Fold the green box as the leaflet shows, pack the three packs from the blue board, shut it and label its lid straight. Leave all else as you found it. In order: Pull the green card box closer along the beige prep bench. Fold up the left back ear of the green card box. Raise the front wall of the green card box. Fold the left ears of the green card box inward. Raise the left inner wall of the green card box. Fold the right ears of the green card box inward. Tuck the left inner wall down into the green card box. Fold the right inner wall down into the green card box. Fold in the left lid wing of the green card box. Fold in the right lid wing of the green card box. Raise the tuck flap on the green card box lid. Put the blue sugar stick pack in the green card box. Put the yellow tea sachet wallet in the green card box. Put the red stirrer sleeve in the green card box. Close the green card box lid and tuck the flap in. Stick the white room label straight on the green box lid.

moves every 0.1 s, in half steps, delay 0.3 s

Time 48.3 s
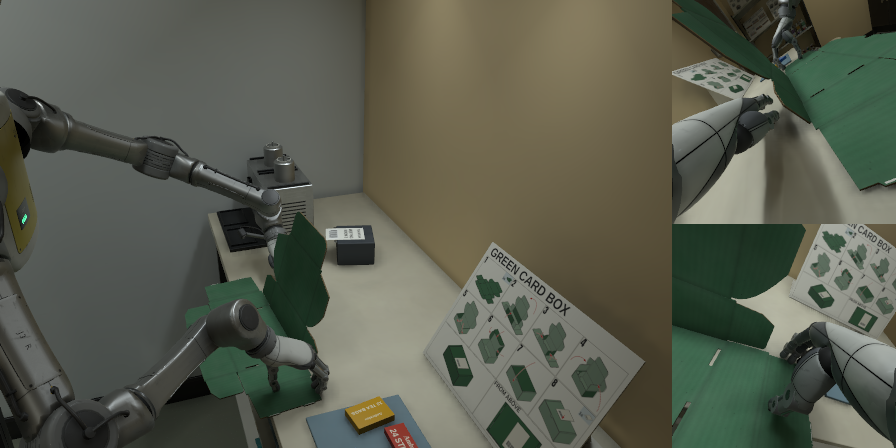C526 R478701481498599516599499516065t512511634i525592636m507590634r489597631e405651393 L462710580506597478454522586039t530395601i529345604m505335610r481344605e376622614

Rt499501500
R499498498500500500500t499501500
Rt499501500
R498500501t499501500
Rt499501500
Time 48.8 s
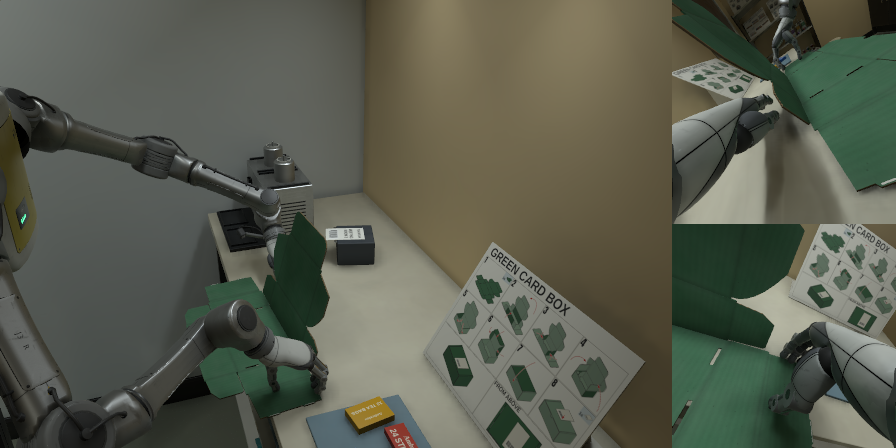C526 R477701480498599516599499516064t512513634i525592636m507593635r489597631e405651393 L462709580506597478455522586039t530395601i529345604m505335610r481344605e376622614

Rt499500500 L497498499
Rt499500500
Rt499500500 L496498500500498500500
Rt499497500i500502500m500501500r500501500 L483498505500492500500
Rt499493499i500505499m500504500r500502500 L467496510503484501500
Rt498490499i500506499m500505500r500503500 L457494516505474502500
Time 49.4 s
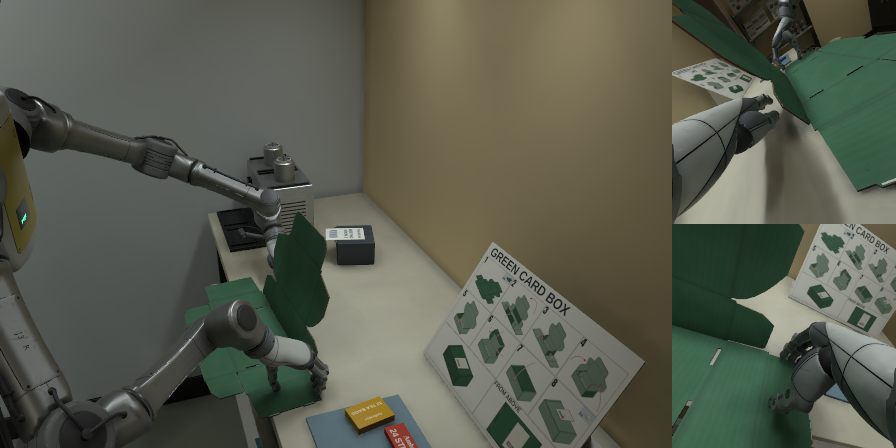C526 R477701480499599516599499516064t512513635i525592636m506594635r489597631e405651393 L462709580506597478454522586039t530395601i529345604m505335610r481344605e375622614

R497500499i500505500m500505501 L457490516505466502500
R492498497502504499500m500504501 L461488517504464505500e468446547
R487494495502502499500m500502500 L469486513504464505500
R486488502501494497500 L474486511506470504500
R487484510499486498500m500499500 L476488506504476505500
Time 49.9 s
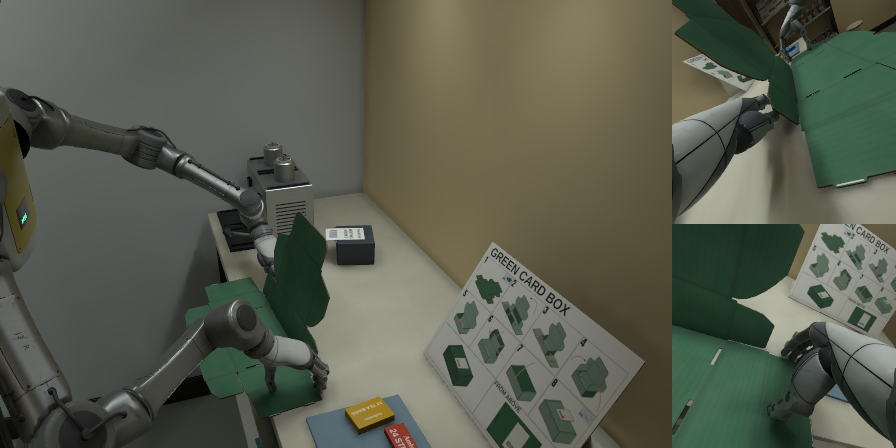C526 R477701480499599516599499515080t511504634i525599635m506599635r489600631e404652392 L454708584508598483436518575039t530395601i529345604m505335610r481344605e364613627

R488486514499482498500m500499500 L478488505502480504500e583386480
R488488518499476498500 L469484513505476507500e608368451
R485492526497468499500 L457474532513470510500e595372444
R480494530497464497500e521484498 L444470537516466511500e574392444
R479494533497462497500e532478499 L431472532514464513500e558414447
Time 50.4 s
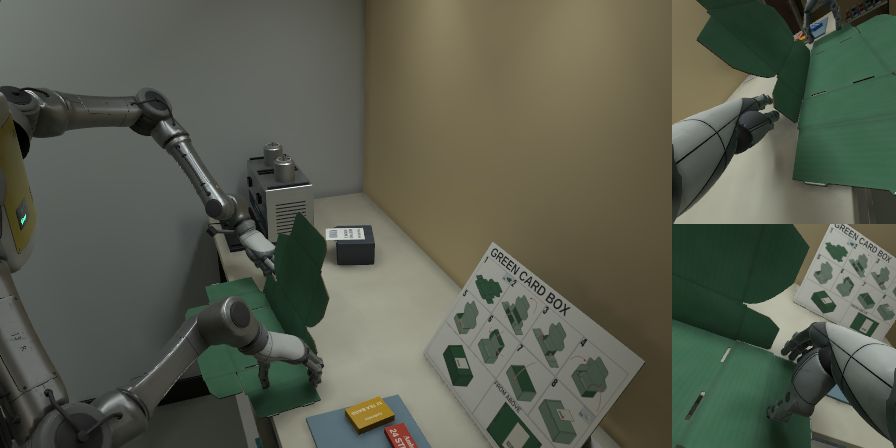C526 R474698482499599516597497525081t511503634i525599636m506599635r489600631e406649390 L447705587508599487419514557039t530395601i529345604m505335610r481344605e379584625

R480492535498460496500e539468499 L418476511511468510500
R480494535498460496500 L403486483508476508500
R480496535497462497500 L396496460503482503500
R480494535497462497500 L395498447503484501500e502510499
R480494535499462498500 L394500446500484500500e498524505
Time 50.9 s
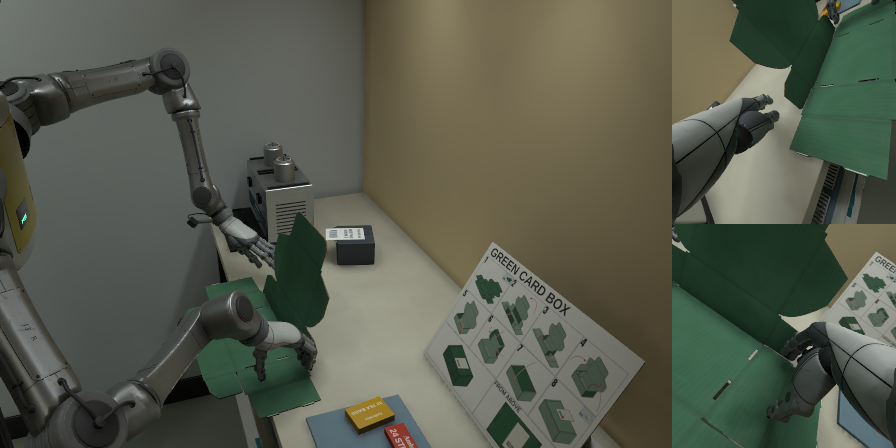C526 R469697491497599512583496556081t511503634i525599636m506599635r489600631e414643390 L430698594503600498405503530039t530395601i529345604m505335610r481344605e390563616

R481494532499460498500 L394500446500486500500e483538521
R481494532497460497500 L393500444500486500500e480548524
R480494535497462497500 L393498444497486499500e490560513
R480494535497462497500 L395498443497486499500
R482494534497462497500 L394500441497486499500e468588522
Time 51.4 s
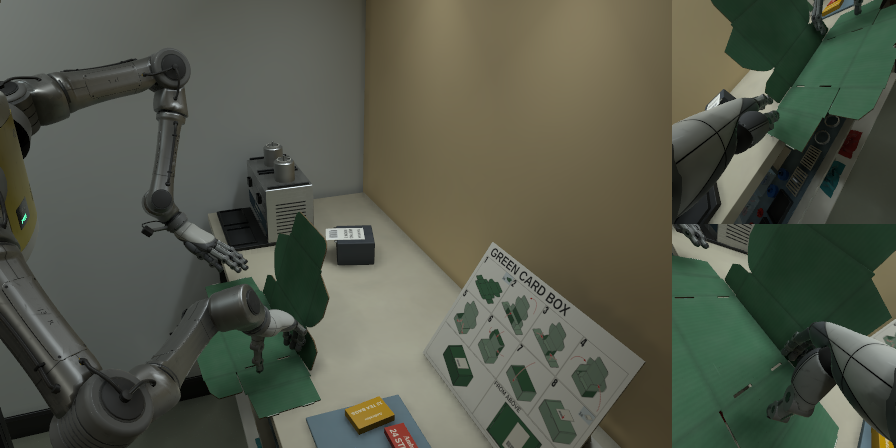C526 R464696500496600508557496582081t511503634i525599636m506599635r489600631e424635392 L404696581505600500401504515039t530395601i529345604m505335610r481344605e387569619

R483494531497462497500 L405508436499486498500e456608525
R481494532497464499500 L420516430498488496500e479620496
R483494531499466498500 L437528420499490494500e516632452
R483496531498464496500 L460542406499492492500e495644452
R483498531497462497500 L479552396500494489500e448652470
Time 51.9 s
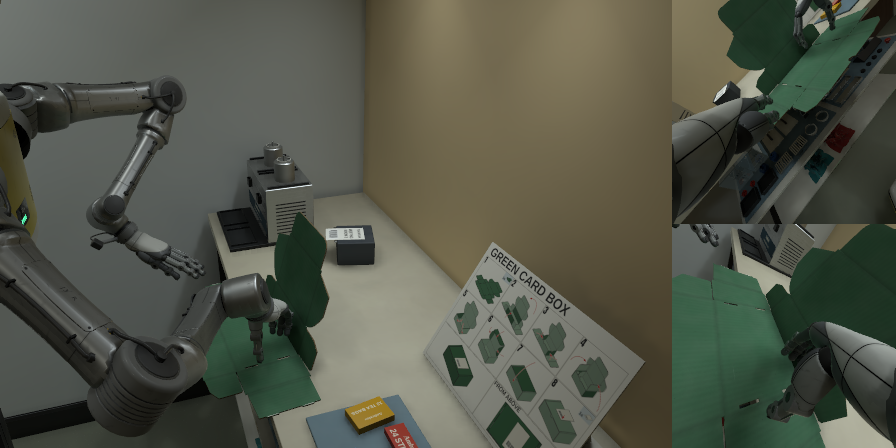C526 R459695508498600503526498597081t511503634i525599636m506599635r489600631e435626400 L379696567507600501400507500039t530395601i529345604m505335610r481344605e382593622

R484500533497464497500 L486556397500496489500e421646478
R489510531497470499500 L489556398500496489500e415636469
R503532523498482501500 L496556399499496487500e408626459
R514542512 L510556402497496488500e409610454
R511540504 L530558409498498490500e421590453
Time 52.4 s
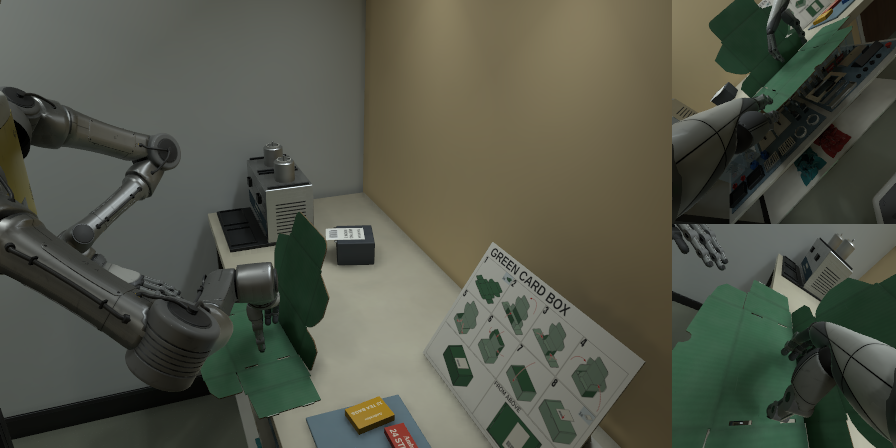C526 R456696517500600500493500600081t511503634i525599636m506599635r489600631e444617411 L372708542515599502401515494039t530395601i529345604m505335610r481344605e370631612

R502530499 L550552424499500492500e459562450
R499526494m499502501 L568540447e503532457
L579528470498500496500e528508473
Rm499503502 L571512493
Rt500501501 L550498505
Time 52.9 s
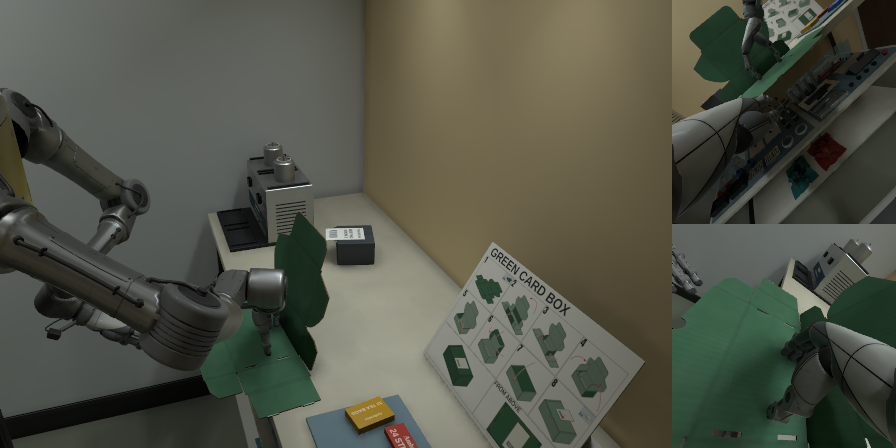C526 R457702520500600501487499599080t511502633i525599636m507597634r489600631e445618416 L380722520523597503403523492039t530395601i529345604m505335610r481344605e357651599

Rm499504502 L522496506
Rt500502501 L507498501
Rm498505501
hold
Rt500502500m498506502 L493500499
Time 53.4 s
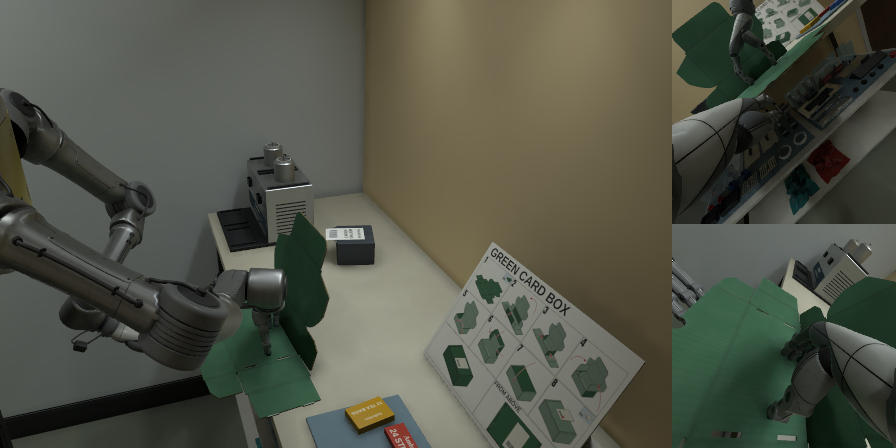C526 R457702520500600501487499599080t511502634i525598636m507597635r489600631e445618416 L392724519524597503403524491039t530395601i529345604m505335610r481344605e361649598

Rm498506502 L471502497
Rt500502500m498506502 L445500498
Ri500501499m498507502 L421492504
L411478516499500503500e431510527
Rt500502500 L414460537e426494550
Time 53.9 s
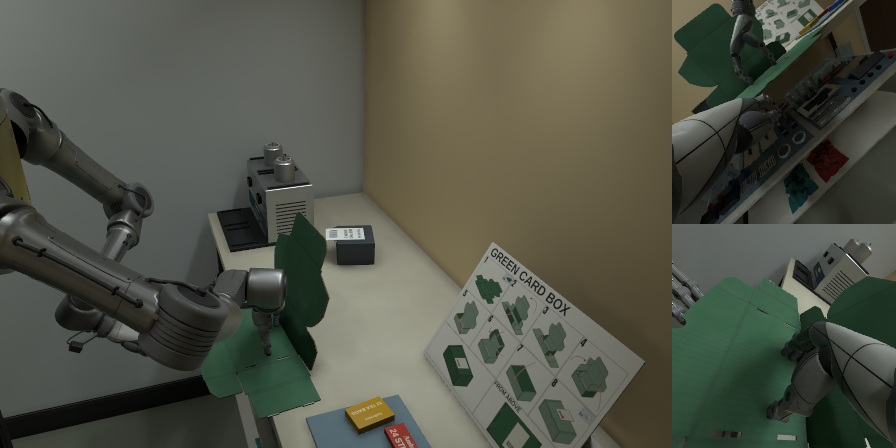C526 R457702520500600501487499599080t511502634i525599636m507598635r489600631e445618416 L386724518524597502403524491039t530395601i529345604m505335610r481344605e358651598

Rm498507502 L422446551
Rt500503500i500500501m498508502 L428440555502500504500
L437444551502500504500
L449458539500500504500
Ri500499500 L465474526
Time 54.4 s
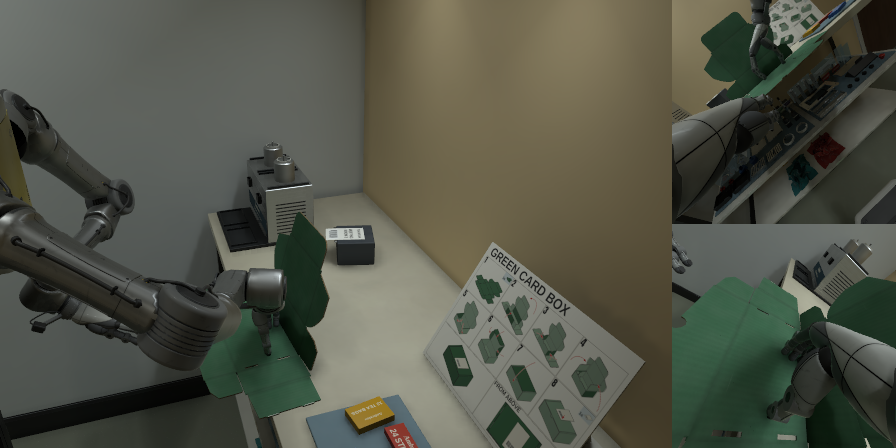C526 R457702520500600501487499599081t511502633i525600635m507598635r489600631e445618416 L364713528522597502403523491039t530395601i529345604m505335610r481344605e342648610

Rm498509503 L484488513
hold
hold
Rt500503501m498510502
hold
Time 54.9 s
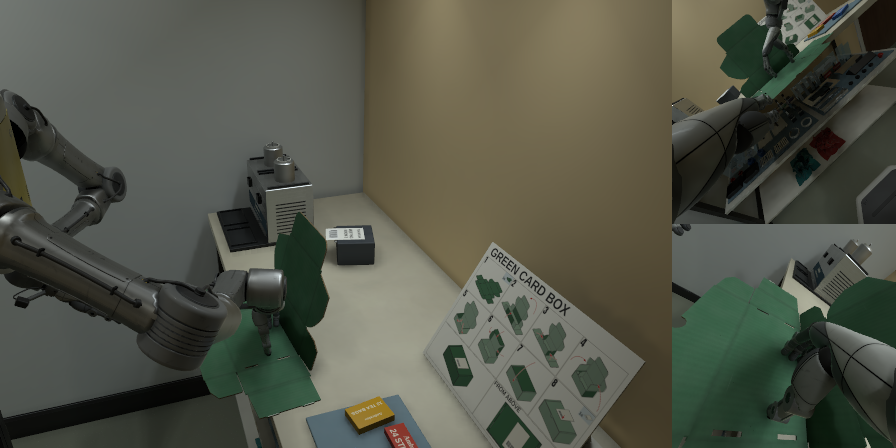C526 R457702520500600502487498599080t511502633i525599635m507598635r489600631e445618416 L356706533521598502403521491039t530395601i529345604m505335610r481344605e337644616

hold
L502498504
Rm498511502
L501500502
hold
Rm497511501
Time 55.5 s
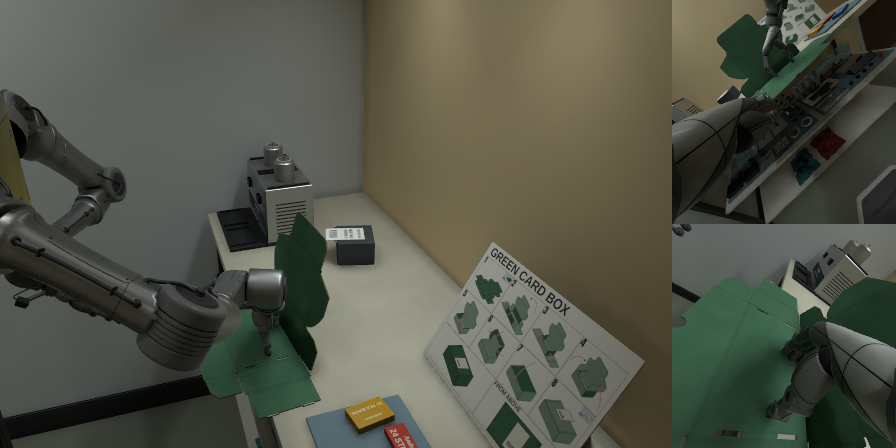C526 R457701520500600502487499599080t511503634i525599635m507598635r489600631e445618416 L356706534521598502403521491039t530395601i529345604m505335610r481344605e337643616

hold
Rm497512501 L505498496497500497500
L513496490491498493500
L521494482484496489500
L528490473476494484500e478504501
L535484465467494479500e466506502
L540478461462494473500e460506502
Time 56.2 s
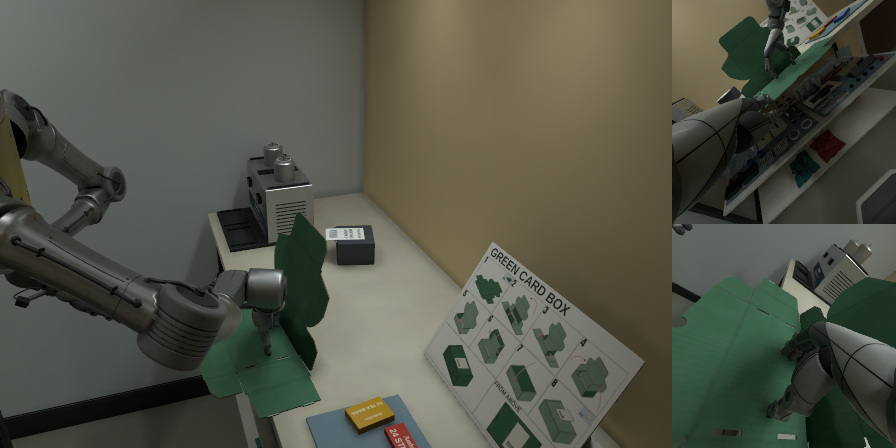C526 R457701520500600501487499599080t511503634i525599635m506599635r489600631e445618416 L358706532524597498403524489039t530395601i529345604m505335610r481344605e336644616

L544470459456496469500e457506501
L543462458451500467500e449504502
Rm498511501 L539454455448506466500e442504503
L531446456447512464500e437502501
Rm499511502 L519444457448518466500e432500499
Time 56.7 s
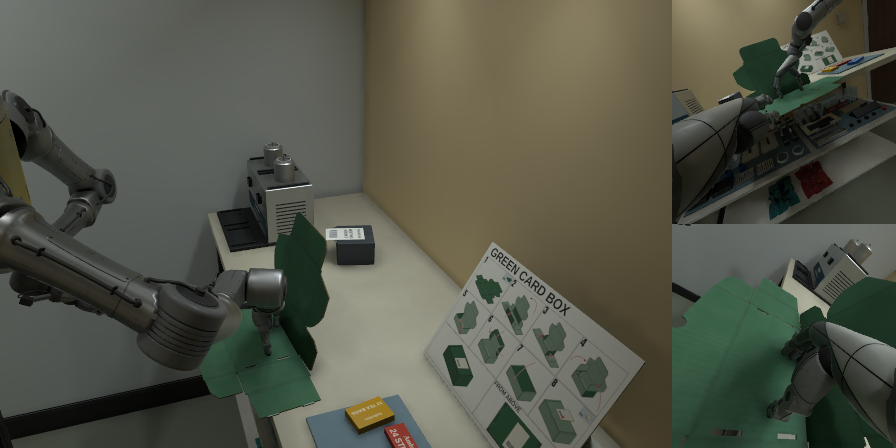C526 R457701520500600501487499599081t511503634i525599635m506600635r489600631e445618416 L369699521545584469411538475039t530395601i529345604m505335610r481344605e326645616

L501446458452526469500e428498499
L484454459458536473500e424496496
R498528496 L467466460466544477500e423494494
Rm499510501 L450480460477550486500e424492491
L437496460489552494500e427492488
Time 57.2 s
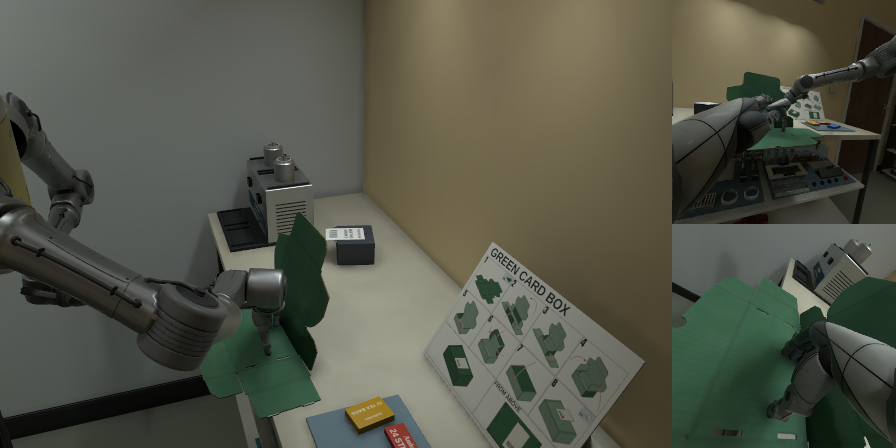C526 R457701520500600501488499599080t511503634i525599635m506600635r489600631e445618416 L374684508556547431419550469039t530395601i529345604m505335610r481344605e309645616

Rt500502500 L431512462500552500500e433494485
L430524465509550505500e437496481
L435534469519546509500e443498479
Rt500502500 L443542474529538511500e450500476
L456550484537528510500e453502472
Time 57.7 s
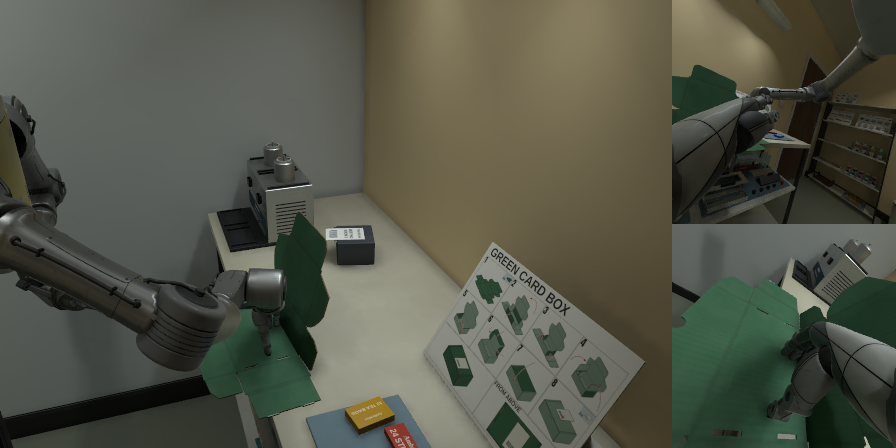C526 R457702520501600501488499599081t511503634i525599635m506599635r489600631e445618416 L358682496521534408416554501039t530395601i529345604m505335610r481344605e290643612

Rm499510502 L471552497542518510500e454504470
R498528496496500502500 L483554512546508511500e454504470
L497554523550498511500e456504469
L507552536551488508500e457502466
Rt500502501 L516546548551480506500e457500466
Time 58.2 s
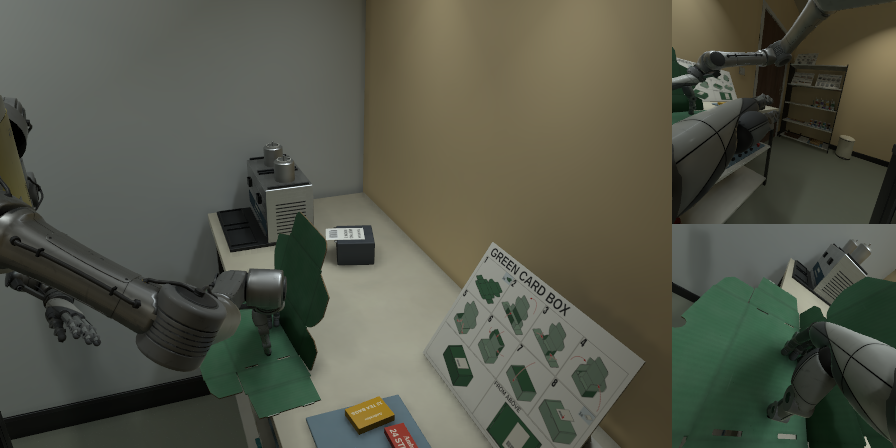C526 R457702520501600501488499599081t511503633i525599635m506600635r489600631e445618416 L344695492492562422416538539039t530395601i529345604m505335610r481344605e278644605

L523538558547472504500e459498465
L525528563546468500500e460498467
L525518568542464497500e463496470
L527508567539462494500e468498470
Rm500510502 L526498565535464491500e470498471
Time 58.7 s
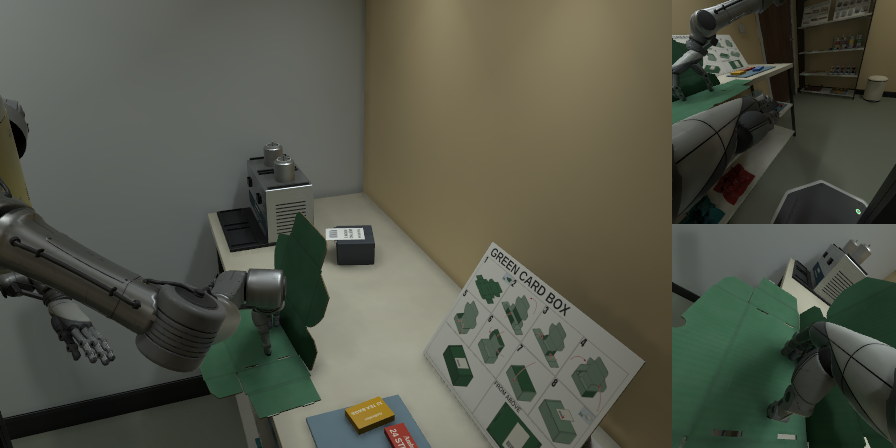C526 R457701520501600501488499599081t511503634i525599635m506599635r489600631e445618416 L347708505496589455408514536039t530395601i529345604m505335610r481344605e268644597

L522492562530466489500e474496474
L517488556526468489500e476496480
L514484548521474489500e481498482
L511484541518478490500e484498483
L509486531514482492500e487498486
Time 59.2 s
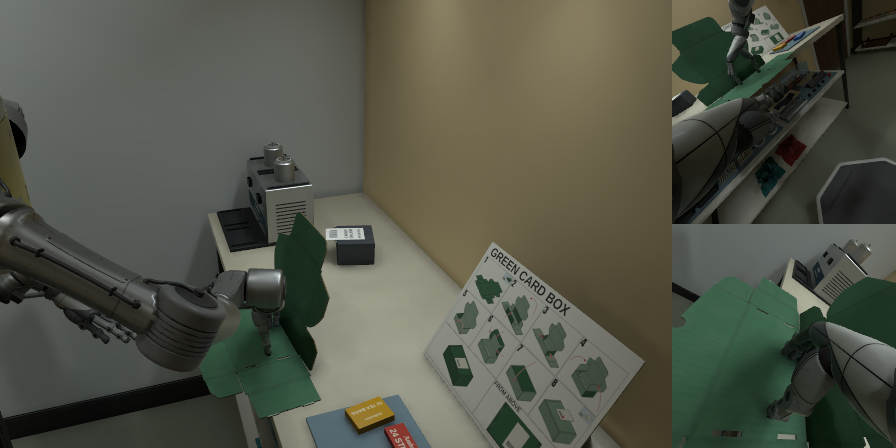C526 R457701520501600501488499599081t511503634i525599635m506599635r489600631e445618416 L354709524512598486401513507039t530395601i529345604m505335610r481344605e261643591

Rt500502500 L507490521510488493500e492500491
Rm499510501 L506494513505492496500e496500495
hold
R498528496
hold
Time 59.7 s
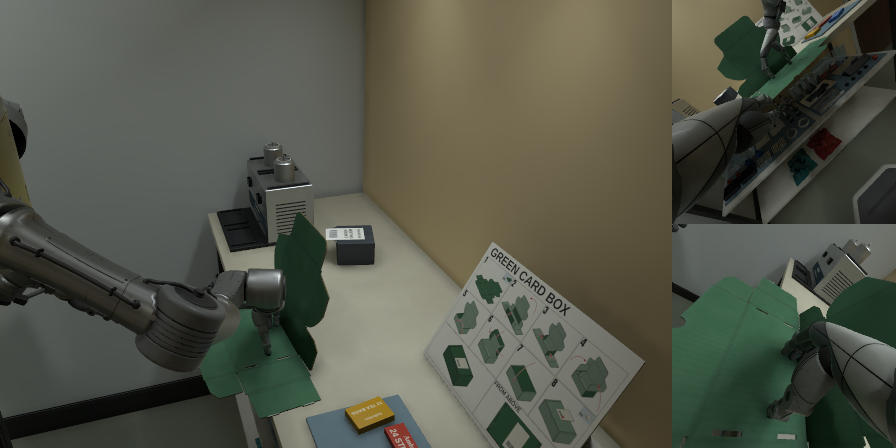C526 R457701520501600502488499599081t511503634i525599635m507599635r489600631e445619416 L356705533521598501402521492039t530395601i529345604m505335610r481344605e258642588

hold
L515510496
L533522490
L552534484
L564544477
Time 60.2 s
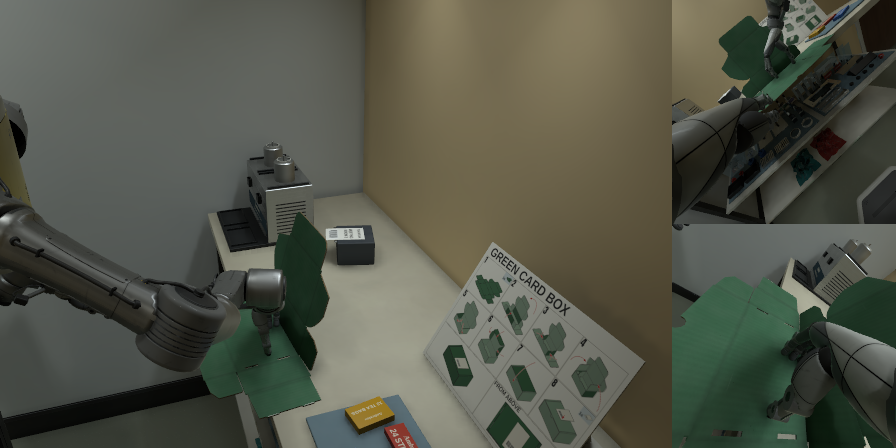C526 R457702520501600501488499599081t511503634i525599635m506600635r489600631e445618416 L357706533521598501403521491039t530395601i529345604m505335610r481344605e259643588

L568548466502500499500
L566548456501500497500e560556457
L562548447500500496500e558552453
Rm500510502 L560544446
L564530462498500496500
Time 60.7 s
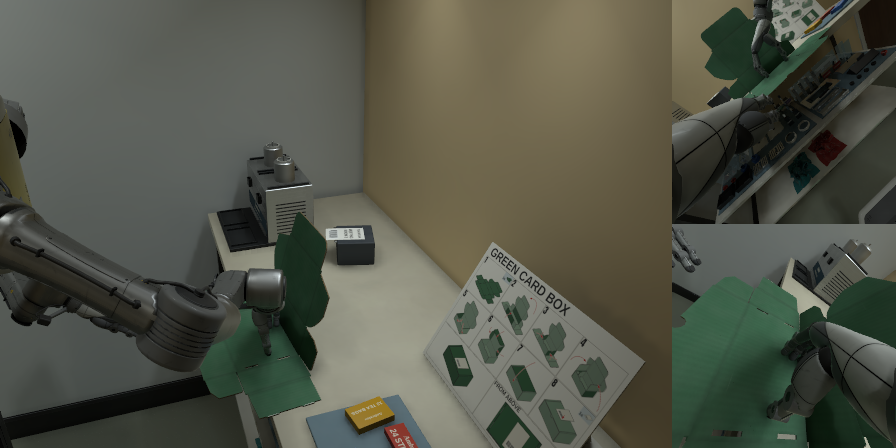C526 R457702520501600501488499599081t511503634i525599635m506600635r489600631e445618416 L373717526522598502403522491039t530395601i529345604m505335610r481344605e272657578

L570514485
L561504504
L544498511
L523498508
Le510502509
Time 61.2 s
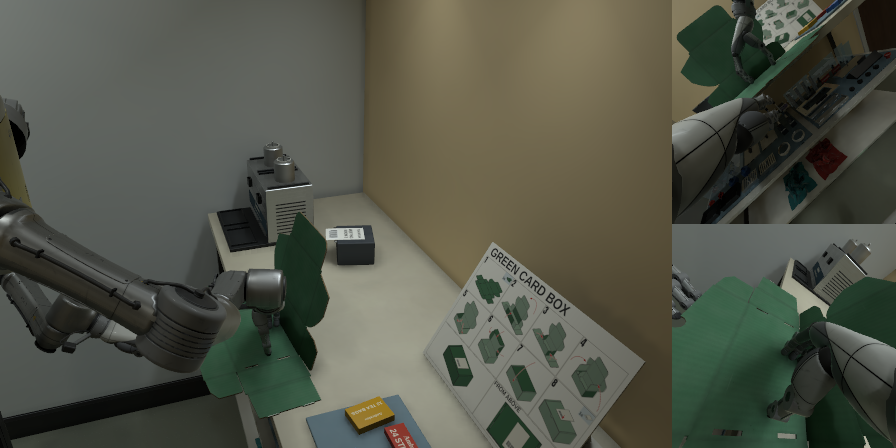C526 R458701520501600501488499599081t511503634i525599635m507600635r489600631e445619416 L389724518524597502403524491039t530395601i529345604m505335610r481344605e286667569

Rm499509501
Rt500501500 L501500502
L501496502
L501482497
Rm499509502 L499464494501498502500
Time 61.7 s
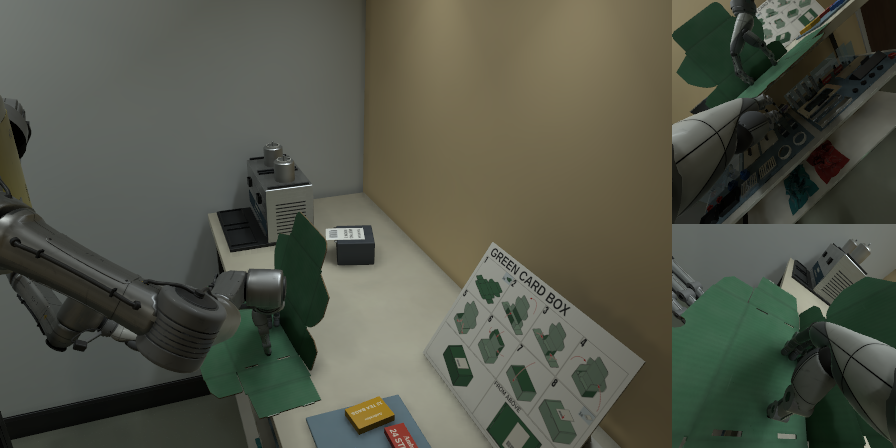C526 R458702520501600501488499599081t511503634i525599635m507600635r489600631e445619416 L392724519524597502403524491039t530395601i529345604m505335610r481344605e289667571

L502442495500498504500
L507428501499500509500
L519422509499500513500e532508504
Rt500502501 L532422514500500515500m500498498r500497497e554514503
L544432520500500520500m500497497r500496496e574518499
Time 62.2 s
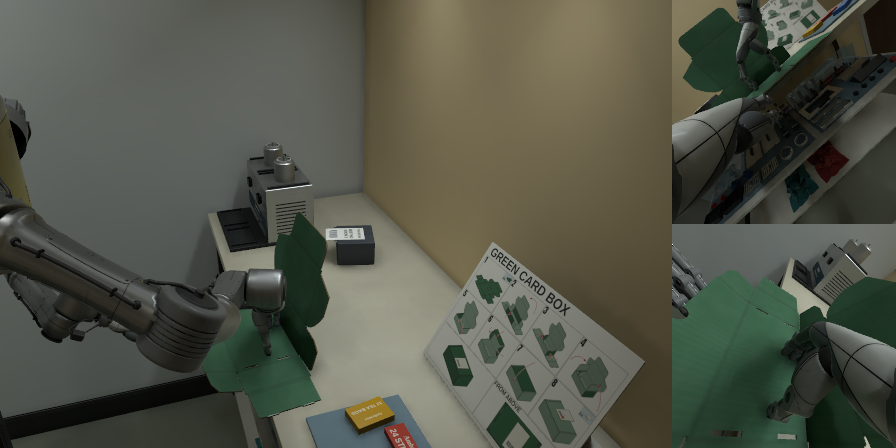C526 R457702520501600501488499599081t511503633i525599635m506600635r489600631e445619416 L392713518520598501403520490039t530395601i529345604m505336612r481346608e289668569

L552444525500500524500r500495495e590518496
L559458525500500526500m500496495r500495495e600514494
Rm501508502 L561474526500500524500m499496496e599510497
L555492522500500520500m499495494r500496494
Rt500500499m502508502 L545504518499500513500r500498497
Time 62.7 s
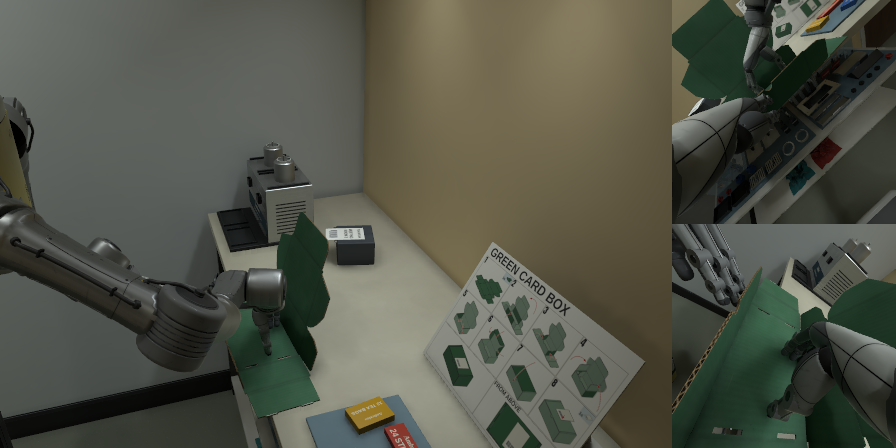C526 R458701520501600501488499599080t511504634i525599635m505600635r489600631e445618416 L402698523500600499401500490038t530395601i529345604m505338614r481344606e308672569

Rt500499500 L527506512m498494493r499499498
L509502507m498493492r499499499
Rm502507501 L491498499501500497500
Rm502507501 L475496493501500493500m497494492
L459502485502500484500m498495492
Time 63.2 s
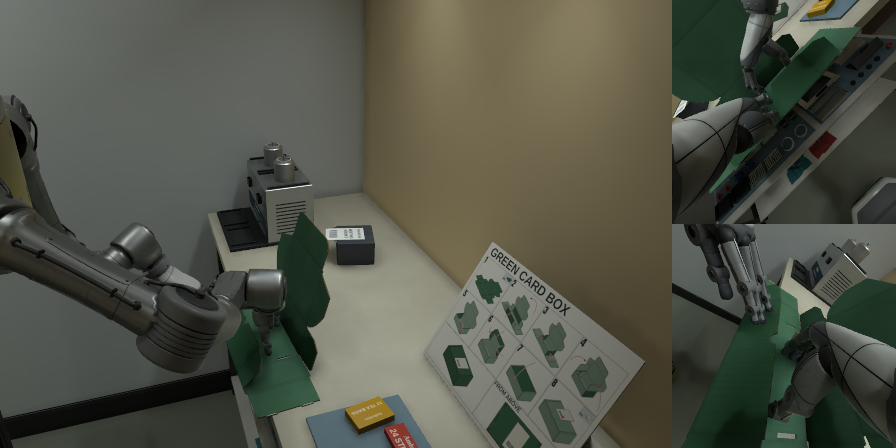C526 R458701520501600502489498599080t511504634i525599635m506600636r489600631e445619416 L410697526490600499401490490039t530395601i529345604m506335612r481343605e320672570

L447514479501498478500
L445528478502498475500m499499498
Rt500499500m502507502 L449540478502500475500m500502502e411484506
L460540482501502482500m500504504e434484509
L473532488500500489500m501504506e456488504
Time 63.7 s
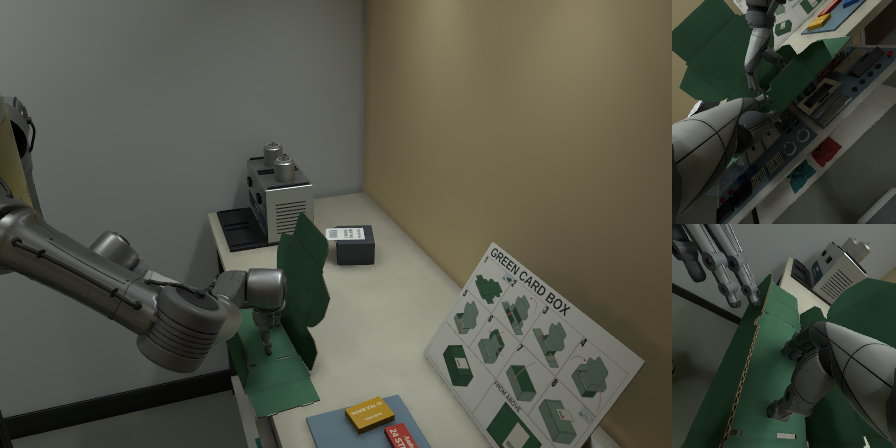C526 R458701520501600501489499599080t511503634i525599635m506600635r489600631e445619416 L400699522506600501401506490042t530395601i529345604m504329602r481342603e303671569

Rm502506501 L487520495499500494500m501503505
Rt500499500
hold
hold
R495512493t499495500i500503500m502510502r500503500
